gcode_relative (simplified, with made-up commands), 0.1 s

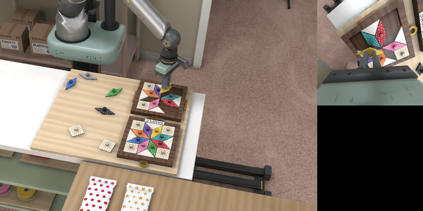R 321 484 79, 0 0 -100, 91 -42 0, 13. Camera 1719 621 1265, -73 -8 -68, -17 98 7

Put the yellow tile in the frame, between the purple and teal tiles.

G91 G1 X-0.3 Y0.6 Z-5.2 A0.2 B0.0 C0.6 S0.0
